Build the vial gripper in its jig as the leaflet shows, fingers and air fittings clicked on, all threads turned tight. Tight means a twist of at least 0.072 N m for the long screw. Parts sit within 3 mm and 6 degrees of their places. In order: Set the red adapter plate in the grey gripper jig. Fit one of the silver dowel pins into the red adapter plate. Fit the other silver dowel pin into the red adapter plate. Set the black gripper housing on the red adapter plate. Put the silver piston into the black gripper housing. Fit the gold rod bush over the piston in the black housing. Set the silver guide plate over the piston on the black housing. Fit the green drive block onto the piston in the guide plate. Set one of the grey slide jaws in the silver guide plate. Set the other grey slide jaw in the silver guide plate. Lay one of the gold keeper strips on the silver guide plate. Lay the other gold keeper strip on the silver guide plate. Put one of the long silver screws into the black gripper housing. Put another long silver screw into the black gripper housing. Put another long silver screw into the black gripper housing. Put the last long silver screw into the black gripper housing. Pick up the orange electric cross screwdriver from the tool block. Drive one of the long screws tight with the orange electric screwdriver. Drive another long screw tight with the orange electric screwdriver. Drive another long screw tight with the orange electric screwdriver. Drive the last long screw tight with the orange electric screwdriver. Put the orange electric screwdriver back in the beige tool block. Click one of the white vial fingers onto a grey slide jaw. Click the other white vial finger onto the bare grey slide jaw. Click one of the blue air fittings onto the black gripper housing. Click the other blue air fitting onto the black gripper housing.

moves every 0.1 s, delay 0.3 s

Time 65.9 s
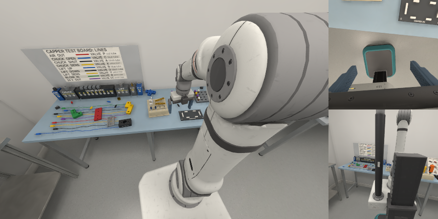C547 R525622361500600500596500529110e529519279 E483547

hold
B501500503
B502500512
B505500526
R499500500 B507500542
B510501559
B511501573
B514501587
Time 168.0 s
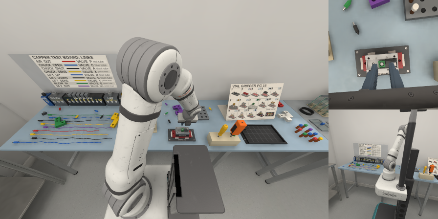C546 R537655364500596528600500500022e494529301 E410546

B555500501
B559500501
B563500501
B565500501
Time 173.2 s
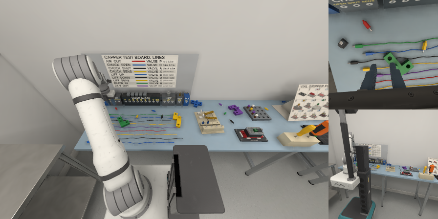C546 R395650407500600506600500500026e433550332 E410546

R455538514497500501500
R471549510497500501500
R487536505
R496515502
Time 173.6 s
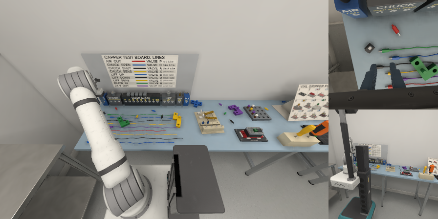C546 R371656414501600502600499500026e420571342 E410546

hold
hold
hold
R501501501500512500500
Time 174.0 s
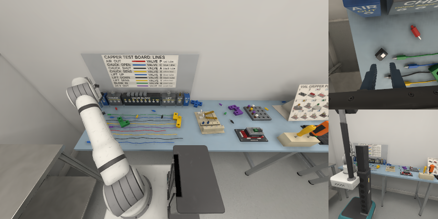C546 R365668416500600500600500500026e417579344 E410546

R501502502500525500500
R500504503500532500500
R500505503500532500500
R500505502500532500500
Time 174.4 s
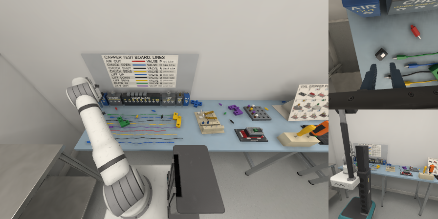C546 R365668416500600500600500494026e417579344 E410546

R500507502500531500500
R500512502500529500500
R500517502500525500500
R500523501501515500500
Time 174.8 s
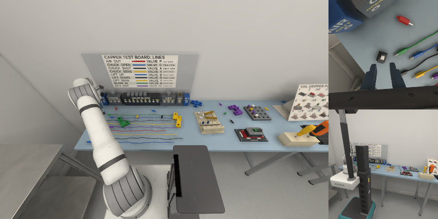C546 R365670417500600500588500452026e416581345 E410546

R499526501
R499524500500501500500
R500518500
R501510500
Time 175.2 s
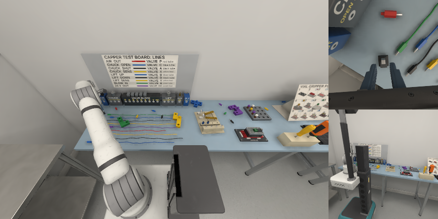C546 R365677418500600500566500425026e416585347 E410546

R500504500500499501474
hold
R500500500500500500500
hold
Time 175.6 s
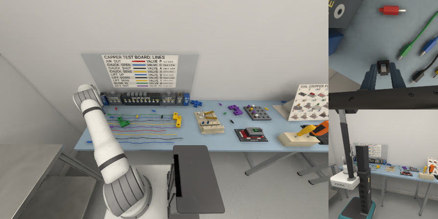C546 R365685418500600500566500425026e415589348 E410546

hold
hold
hold
hold
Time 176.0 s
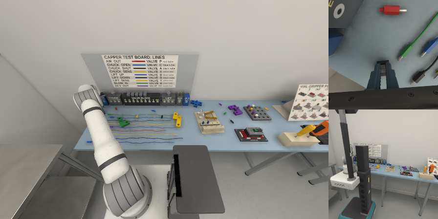C546 R365685418500600500566500425010e415589348 E410546

R500490500
R500480500
R500467500
R501460499
R500456500
R501458499
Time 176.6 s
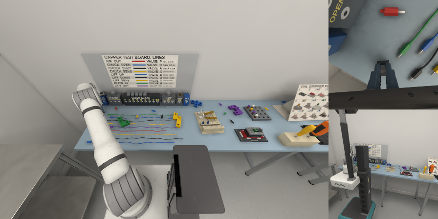C546 R365680418500600500566500425009e415587347 E410546

R500473500
R500489500
hold
hold
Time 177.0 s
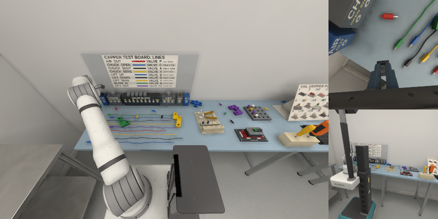C546 R365662418499600500566500425009e417578345 E410546

hold
hold
B497500500
B492500500
B487500500
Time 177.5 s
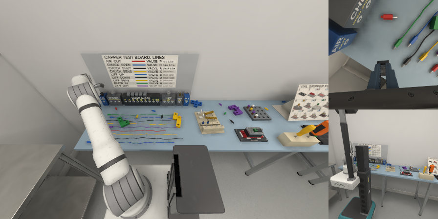C546 R365662418500600500566500425009e417578345 E410546

B482500500
B478500500
B473500499
B469500499
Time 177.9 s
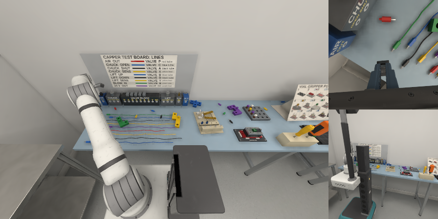C546 R365662418500600500566500425009e417578345 E410546

B465500499
B461500499
B457500499
B454500498
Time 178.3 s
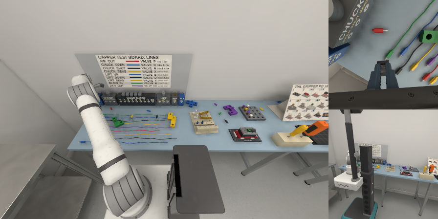C546 R365662418500600500566500425009e419578345 E410546

B451500498
B447500498
B444500497
B441501497
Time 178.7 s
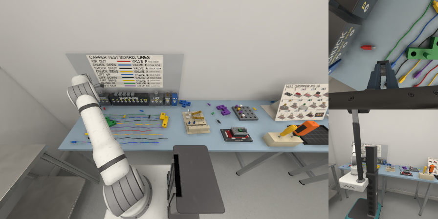C546 R365662418500600500566500425009e417578345 E410546

B439501497
B437501497
B436500498
B434500498
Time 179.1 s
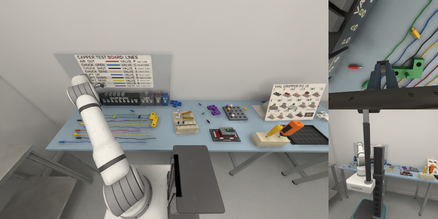C546 R365662418500600500566500425009e417578345 E410546

B432500498
B431500498
B431500498
B431501497
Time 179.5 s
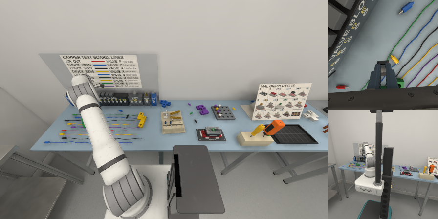C546 R365662418500600500566500425009e417578345 E410546

B431501497
B432501498
B432500499
B433500499
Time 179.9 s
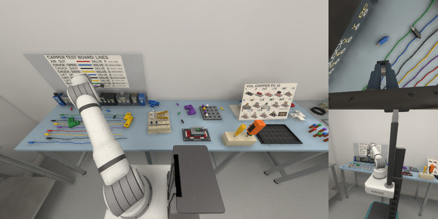C546 R365662418500600500566500425009e417578345 E410546

B434500498
B436500498
B438500498
B440500498
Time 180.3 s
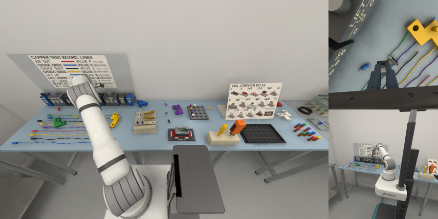C546 R365662418500600500566500425009e417578345 E410546

B443501498
B446501497
B449500498
B452500499
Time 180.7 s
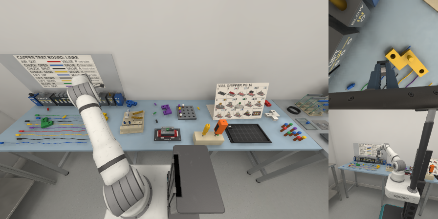C546 R365662418500600500566500425009e417578345 E410546

B455500499
B459500499
B463500499
B467500499
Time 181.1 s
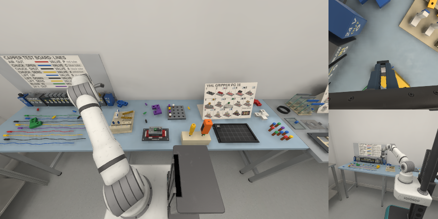C546 R365662418500600500566500425009e419578345 E410546

B471500499
B475500499
B480500499
B485500498
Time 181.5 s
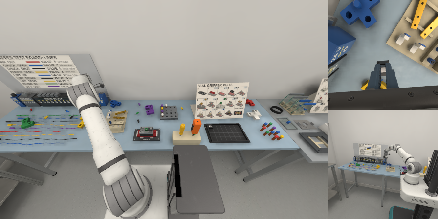C546 R365662418500600500566500425009e417578345 E410546

B489500498
B493500498
hold
hold
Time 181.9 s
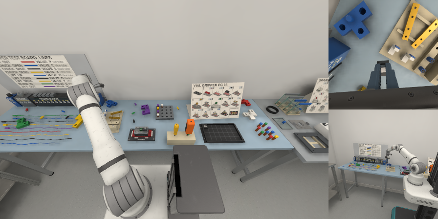C546 R365662418500600500566500425009e418578345 E410546

hold
hold
R511489493500486500500 B500500500
R522480486500472500500
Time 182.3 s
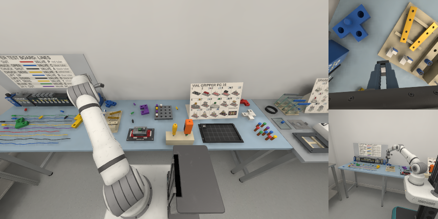C546 R365662418500600500566500425009e417578345 E410546

R534478478500464500500
R541487474499464500500
R545495471499464500500
R548498470499464500500
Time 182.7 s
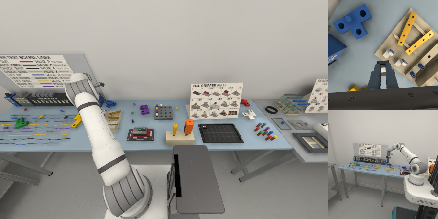C546 R369659415500600500579500438009e420571342 E410546

R549498468500464500500
R549500468500464499500
R549499468499464499500
R549500468499464499500
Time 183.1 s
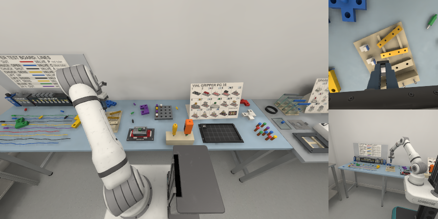C546 R389656403499600500600501490009e433550332 E410546

R549499469499464500500
R548500469500464500500
R549499469500464500500
R549500468500463499500
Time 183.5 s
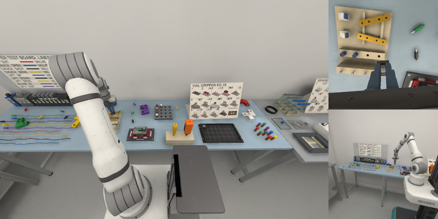C546 R407656392500600500594500534009e441541325 E410546

R548500469499463499500
R547501470499464499500
R545503471499464500500
R541507473500465500500
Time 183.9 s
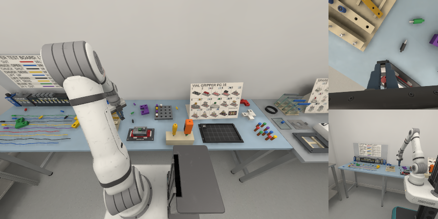C546 R427656379500600501566500575009e451533316 E410546

R531515480500470500500
R520521488500477499500
R509517495500487499500
R503508498500495500500
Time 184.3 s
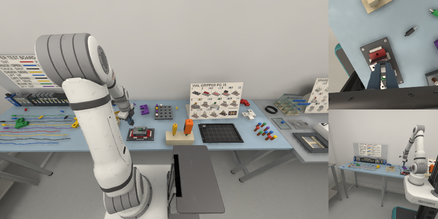C546 R447658367500600500516500599009e461528308 E410546

hold
hold
hold
R499500500
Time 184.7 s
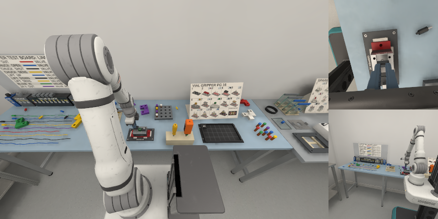C546 R451663364500600500500500600009e461529311 E410546

R499501500
R498505499
R497509499
R497510499
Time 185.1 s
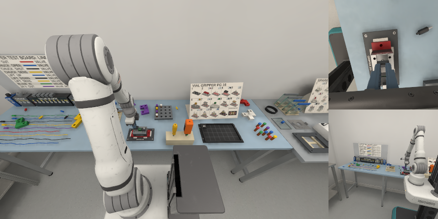C546 R450664364500600500500500600009e461529311 E410546

R498507499
R500504500
R500503500
R500505500
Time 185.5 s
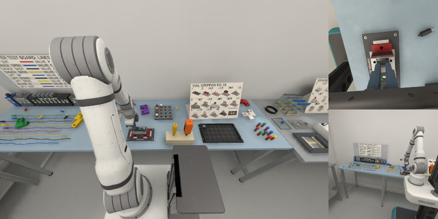C546 R449667364500600500500500600009e460530313 E410546

R500506500
hold
R500501500
hold
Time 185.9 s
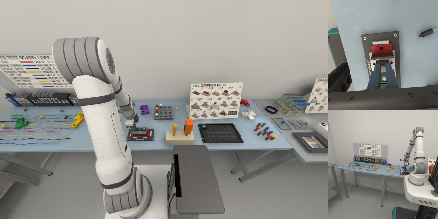C546 R449669364500600500500500600009e460531315 E410546

hold
R500500500500500500513
hold
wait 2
R500498500
